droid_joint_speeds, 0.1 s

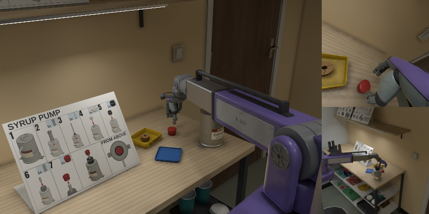R joints 22 85 185 -4 -48 7, 767 -291 83, 0 0 -100, 88 -47 0, 53, tips 15 14 122, 23 82 123, 7 81 123, -8 31 78, -18 32 70. Torso joints 707. Base. Camera -157 642 697, 67 -63 -39, -69 -73 -1

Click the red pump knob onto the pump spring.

[0.00, -0.14, 0.007, -0.01, 0.13, 0.01, 0.43, 0.000, 0.000, 0.000, 0.000, 0.000, 0.000, 0.000, 0.000, 0.000, 0.000, 0.000, 0.000, 0.000, 0.000, 0.000, 0.000, 0.000, 0.000, 0.00]
